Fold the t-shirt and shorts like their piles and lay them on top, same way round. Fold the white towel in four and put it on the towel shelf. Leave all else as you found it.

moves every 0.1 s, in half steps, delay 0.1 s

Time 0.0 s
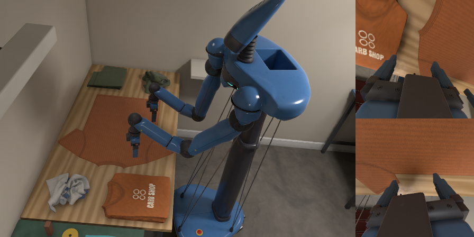C541 R495839638500600500482500598094e567803611 L474825547500600500482500598094e546786520

hold
B499498499
B498494498
B496489496
B493483494
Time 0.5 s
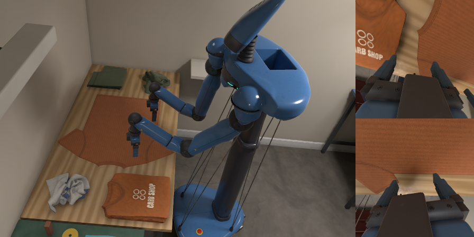C541 R496838641500600500483500599094e568803614 L474826550500600500483500599094e546786523

B491478491
B489473489
B487469488
B485465487
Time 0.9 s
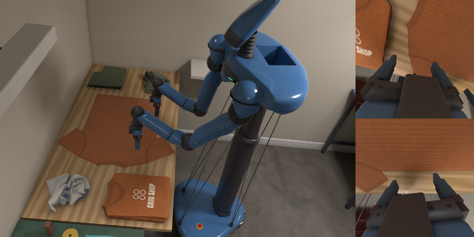C541 R502839657500600500486500599094e572803628 L477826567500600500486500599094e548786537

B484462485
B484459484
B483457483
B482455483
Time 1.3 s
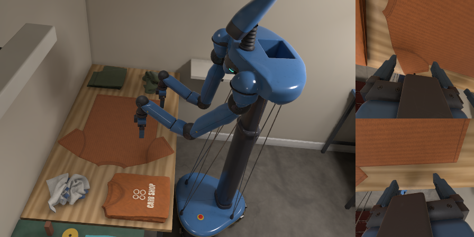C541 R510838678500600500490500600094e578803643 L481825589500600500490500600094e550786553

B481455483
B481455483
B482457483
B483458483
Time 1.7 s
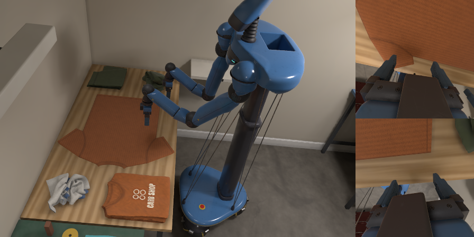C541 R523839708500600500496500600094e590803671 L489825621500600500496500600094e556786583

B484460484
B485463486
B486466487
B488470488
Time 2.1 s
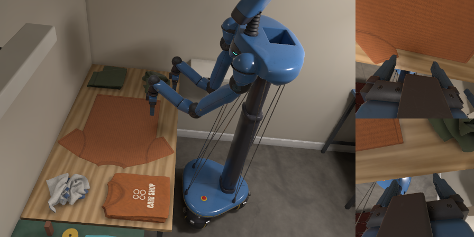C541 R532839727500600500500500600094e597803685 L495826642500600500500500600094e560786599

B490475490
B492480492
B494485494
B496491497
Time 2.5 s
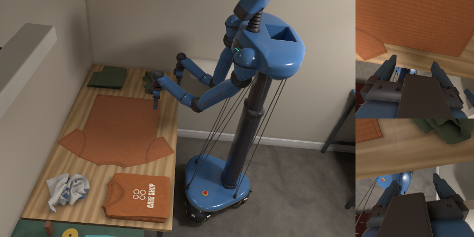C541 R540839740500600500503501600094e603803698 L500825656500600500503500600094e564786613

B498496499
hold
hold
hold
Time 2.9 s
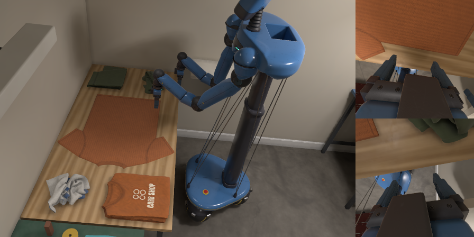C541 R541839742500600500504500600094e605803700 L500825658500600500504500600094e565786616

hold
hold
R483500482500508500496 L515508463500486500497
R462502461500516500492 L529516425500472500493
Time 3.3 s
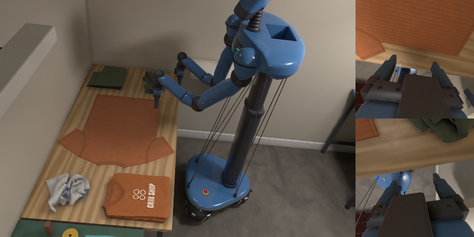C541 R539839741500600500506500600094e604803700 L502826655500600500499500600094e567788614

R456502454500518500500 L534522411500468500500
R458504455500520500496 L533522413500468500497
R460506461500520500500 L532524419500468500500
R461508463499518502496 L529524425500468500496
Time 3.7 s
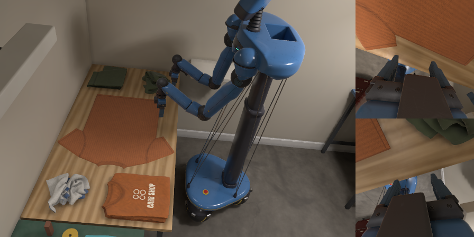C541 R530840732500600500519500598082e601802700 L508830638500600500478499597084e575795605

R463512467499518502500 L528524431498468499500
R462512469500518500496 L527524433498468499497
R464510470500518500500 L524526433498470499500
R466512471499518502496 L523526435500470500497
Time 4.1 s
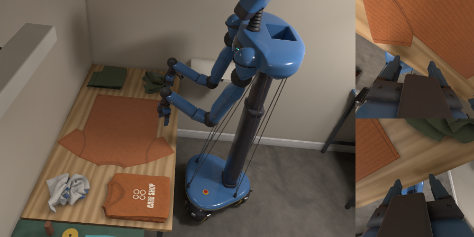C541 R521843724501600500535499594074e595801700 L515837620500600500452500588077e587800595

R467512476499518502500 L523526440500468500500
R470514480500518500496 L521526443498468499496
R469516481500518500500 L518526449498468499500
R471516482499518502497 L519528451500468500496
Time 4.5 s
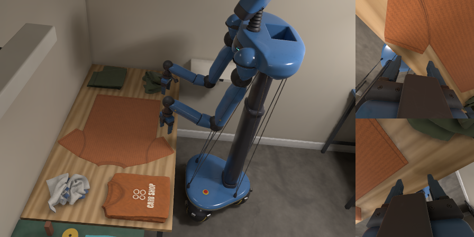C541 R515845719501600500546499589066e592801700 L519842609500600500434500575070e593802591

R472518485499518502500 L517530455499470502500
R472520485500518500496 L516530457499470502497
R474524484500518500500 L515530458500470500500
R474526486499518502496 L513532462500470500496
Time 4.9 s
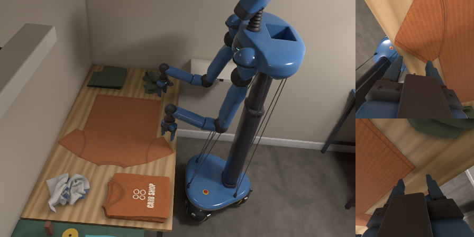C541 R508850715500600500559500581059e587799700 L522849599500600500418500557063e600803588

R477530488499518502500 L513534464498470499500
R478530490500518500497 L511534467498470499496
R479530493500516500500 L511534472500470500500
R480530494500516500500 L509532475500472500500
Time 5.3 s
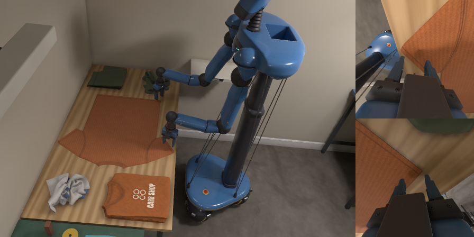C541 R503857713500600500569500572052e582798700 L525856591500600500407500536055e604803587

R488518496 L506518485499484502500
R496504500
R500498500499500502500
L500500500500500500500
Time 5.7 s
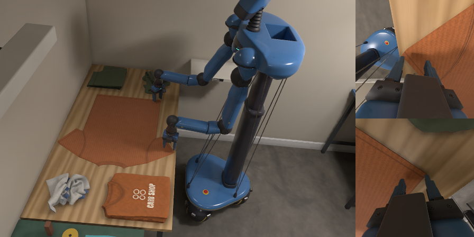C541 R501860712500600500573500568052e580797700 L526860588500600500404500527055e606803587

L500500500
R500502500 L500502500
R500512500 L500512500
R500524500 L500522500
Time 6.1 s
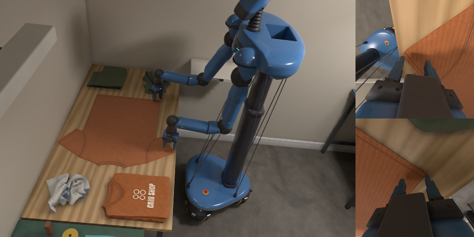C541 R501861712500600500573500568052e580797700 L526861588500600500404500526055e606803587

R500526500 L500524500
R500522500 L500522500
R500516500 L500518500
R500512500 L500514500
